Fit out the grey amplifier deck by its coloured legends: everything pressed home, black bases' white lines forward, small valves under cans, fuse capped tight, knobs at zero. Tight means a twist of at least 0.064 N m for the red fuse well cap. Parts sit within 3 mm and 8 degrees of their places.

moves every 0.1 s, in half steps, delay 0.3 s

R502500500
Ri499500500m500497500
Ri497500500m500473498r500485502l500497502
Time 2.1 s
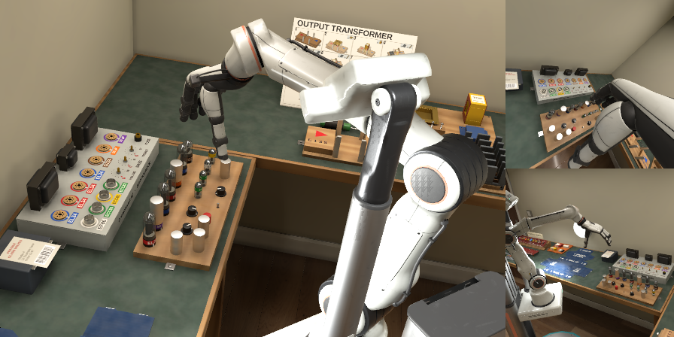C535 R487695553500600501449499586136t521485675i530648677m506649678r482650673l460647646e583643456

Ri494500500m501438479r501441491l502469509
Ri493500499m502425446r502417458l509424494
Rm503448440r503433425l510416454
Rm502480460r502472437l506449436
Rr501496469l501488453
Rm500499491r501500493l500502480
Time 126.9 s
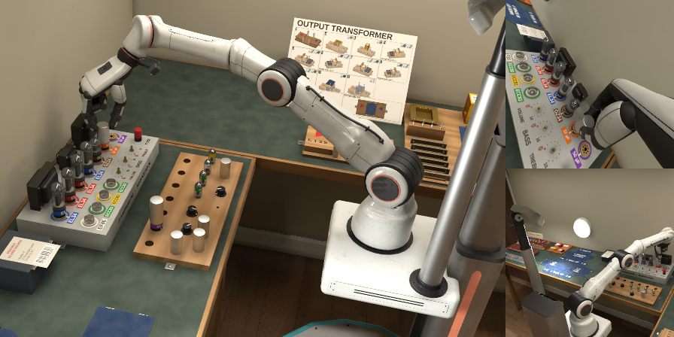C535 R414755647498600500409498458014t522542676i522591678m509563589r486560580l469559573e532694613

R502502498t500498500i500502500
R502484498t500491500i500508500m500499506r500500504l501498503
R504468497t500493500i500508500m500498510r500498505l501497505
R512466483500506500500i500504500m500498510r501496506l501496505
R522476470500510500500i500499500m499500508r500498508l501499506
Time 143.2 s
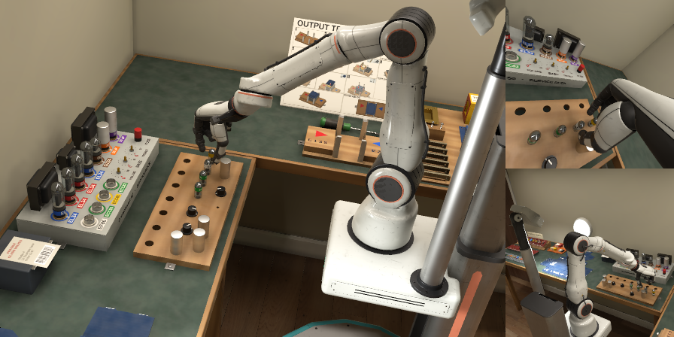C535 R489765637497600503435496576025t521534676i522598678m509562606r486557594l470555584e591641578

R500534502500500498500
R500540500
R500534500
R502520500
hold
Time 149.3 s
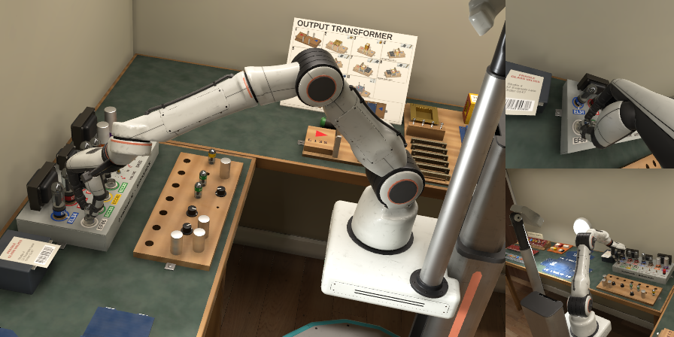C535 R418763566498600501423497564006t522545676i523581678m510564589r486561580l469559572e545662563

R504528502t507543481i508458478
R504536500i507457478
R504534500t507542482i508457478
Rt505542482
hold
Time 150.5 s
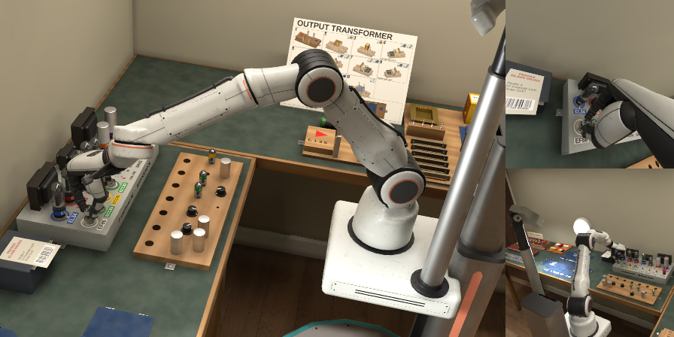C535 R418765566496600501423496564006t521546675i523581678m510564589r486561580l469559572e544663563

R502480500t500498500i499502500
R504482500t501492500i499512499m500498504r500499502l500500503
Rt501490500i499513499m500499505r500497509l500498504
R502488502t501495501i500509500m499499510r500499507l501497508
R502470502t500500501m499500507r500499504l501498507
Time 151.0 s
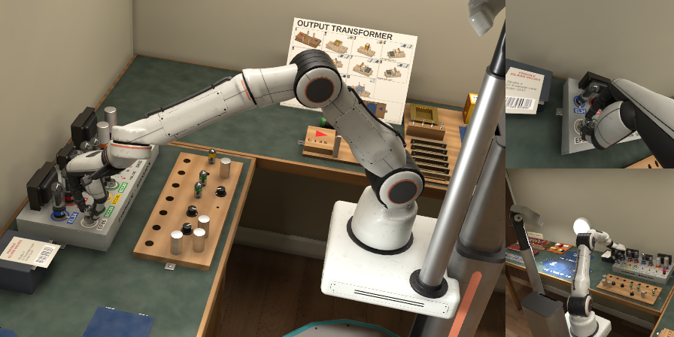C535 R418764566497600502423497564011t520542676i522585678m510564590r486561580l469559573e544663563

R513456510500498500500t500503500i500499500r500500503
R531456526500494500500t500502500m500500503l501500502
R551468544500488500500m500500503r500500503l501500502
R571490559500482500500m500500503r500500503l501500502
R582506570500480500500m500500503r500500503
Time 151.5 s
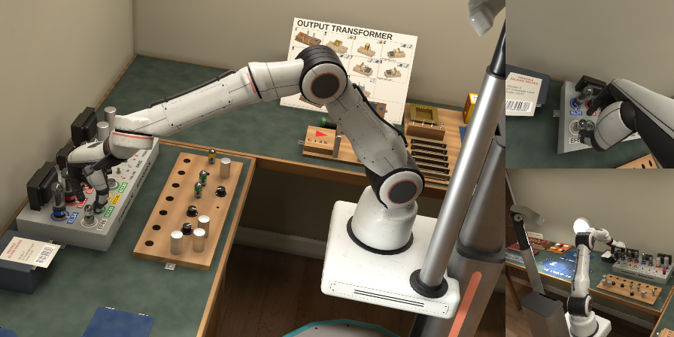C535 R420758567497600502422497563021t521537676i522597678m509562599r486558589l469556582e547661563

R584510573498480500500m500500503r500499502
R584510571498480498500m500500503r500499502
R586510571500478498500
R579508566500480500500
R573506561500482500500
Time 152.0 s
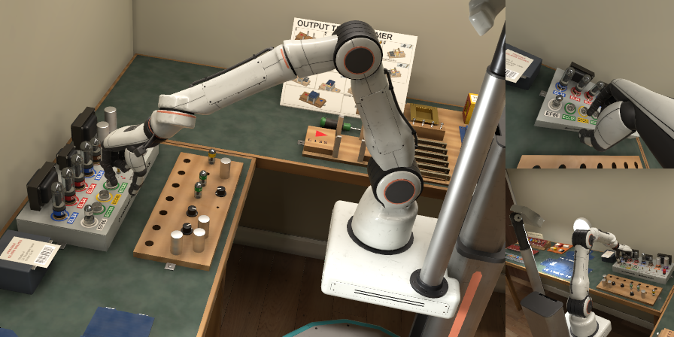C535 R440757585497600501412497548021t521537676i522596678m509562604r486557593l470556584e565649571

R568506557500484498500
R559506547500486498500
R550506540500488498500
R544506536500490498500
R544506536500490498500
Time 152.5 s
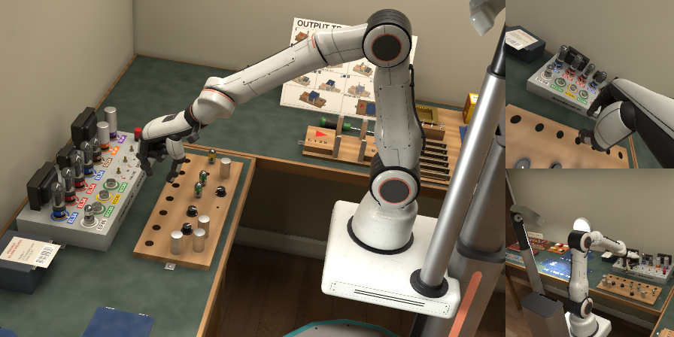C535 R460759601496600501405496532020t521537676i522596678m509562606r486557594l470556584e581643576

R546504538500488500500
R548504540500488500500
R546504538500488498500
R550506540500486498500
R557508545500486500500
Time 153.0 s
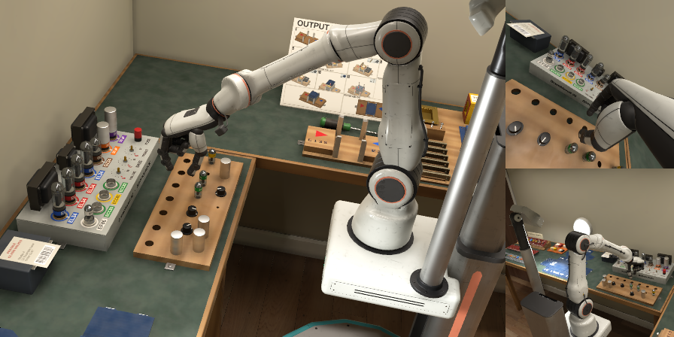C535 R472761612496600501402496521020t521537676i522596678m509562606r486557594l470556584e588642577

R549510542500488500500
R533518528500492500500
R514520514500494498500
R506510503
hold
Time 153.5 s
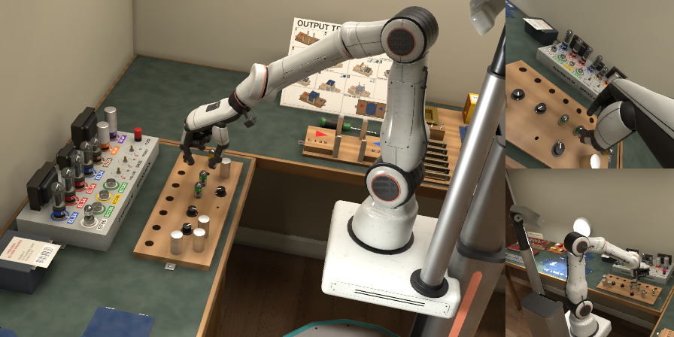C535 R485763623496600501401496510020t521537676i522596678m509562606r486557594l470556584e593641578

hold
hold
R502518500
R502536500
R500542500500500498500
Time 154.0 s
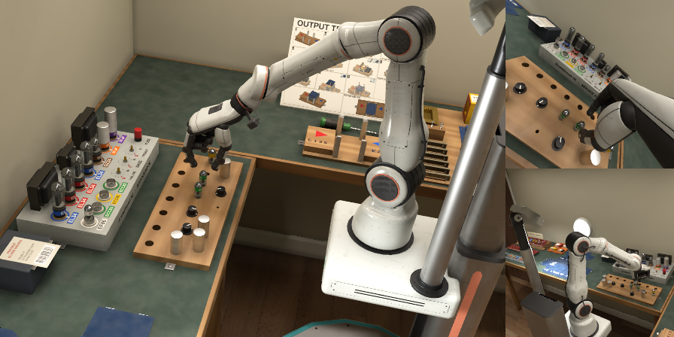C535 R486765624497600501400497508020t521537676i522596678m509562606r486557594l470556584e591641580

R500534500
R502520500
hold
hold
hold
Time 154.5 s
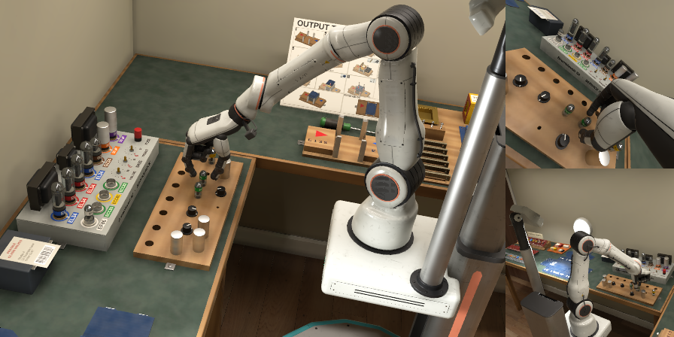C535 R486774624498600501400498508020t521537676i522596678m509562606r486557594l470556584e586643583

R500496500t500502500i499498500
R498496500t500504500i500496500
Rt500504500i500495500
Rt500504500i500495500
Rt500504500i500495500
Rt500504500i500495500
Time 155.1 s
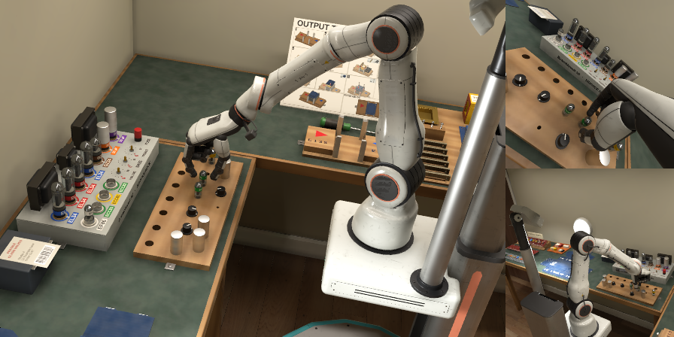C535 R486774624498600501400498508018t521539676i521594678m509562606r486557594l470556584e586643583

Rt500504500i501495500
Rt500504500i501495500
Rt500504500i501495500
Rt500504499i500495499m500500499r500500499
Rt501513496i502487495m500500496r500500496l500500497
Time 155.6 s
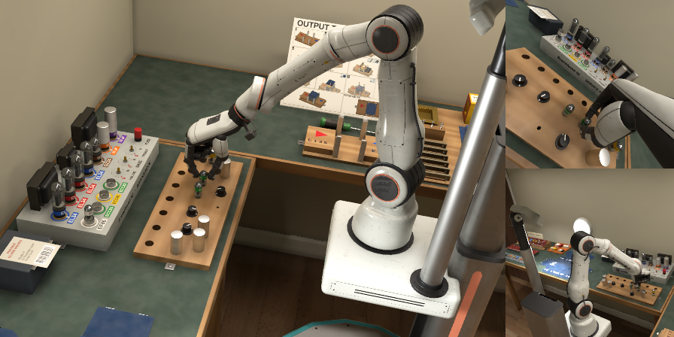C535 R486774624498600501400498508008t522545677i522587678m509562606r486557594l470556584e586643583

R502496500t502521493i503479492m500499495
R500480498t502523492i503478491m500500495r500500496l501501496
R493464493t502523492i503477492m500500495r500500496l501501496
R467466476500504500500m500500496r500500496
R439476456500506500500m500500496r500501496l500501497
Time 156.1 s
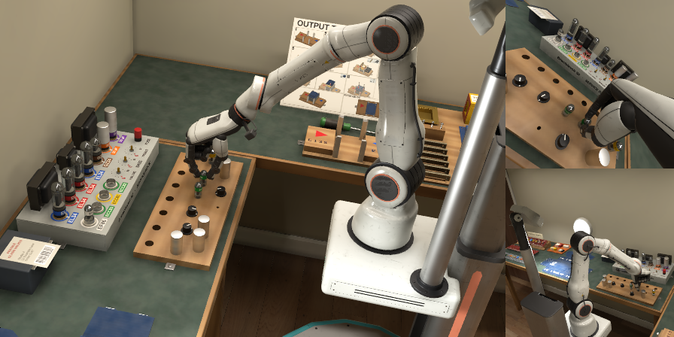C535 R486773624498600501400498508004t522548676i522584678m509561601r486557590l470556581e586643583

R422482446500506500500i504477491m500500496r500501496l500501497
R418482442500506500500
R418480442500506502500m500500496r499501496l500501497
R417478440500506502500
R419480440500506502500m500501496r500502498l500501498
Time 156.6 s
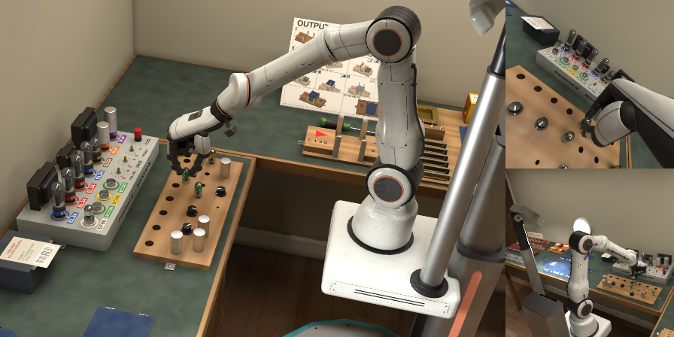C535 R472766615498600501401498512004t521548676i522583678m509562595r486558584l470558576e585643581

R417482440500508502500
R418482442498508502500i504478492m500501498r500502499
R416480442498506502500
R418482442500506502500
R419482440500508504500
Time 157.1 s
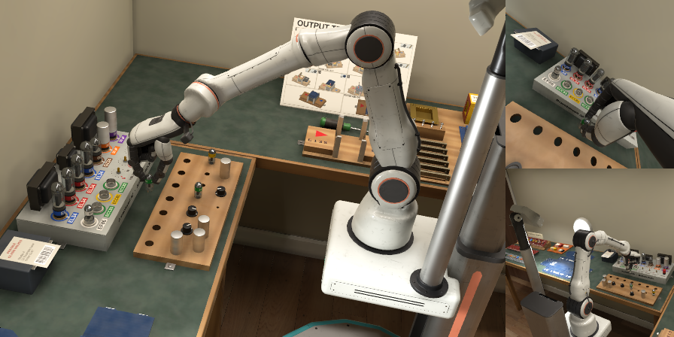C535 R449762598499600501402499518004t521548676i522583678m509563590r486560580l469559573e573646579

R424482444500506504500
R435484454500504502500
R455500468500504502500
R478516485
R494514497
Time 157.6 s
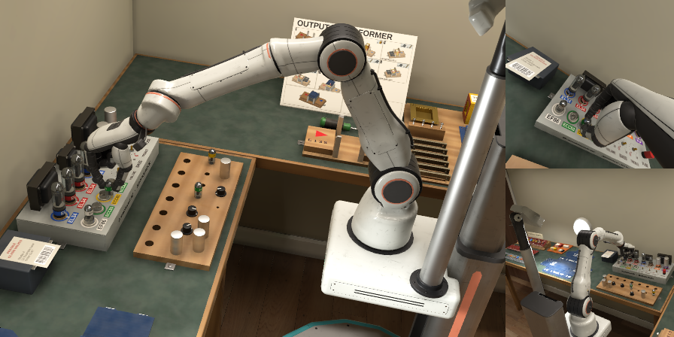C535 R426757582499600501403498524005t521548676i523583678m509564589r486560580l469559573e558653575

hold
hold
hold
hold
hold
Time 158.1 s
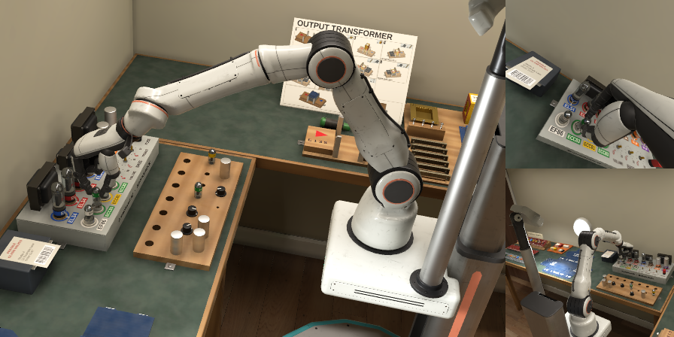C535 R421759578498600501403498525005t521548676i523583678m509564589r486560580l469559573e552656573

Rt503523492r499501499
R504498502
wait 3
R502506502
R500512502
R500516502
R502512502
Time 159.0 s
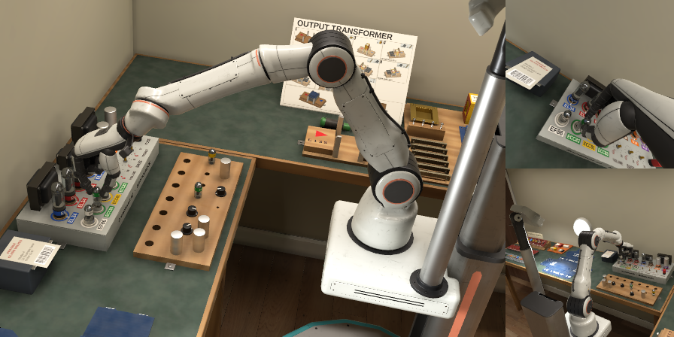C535 R421759579498600500403498526005t521548676i523584678m509564589r485561580l469559573e552656573

R504508502
hold
Rt504523493
hold
R504502500t504528490i504473489
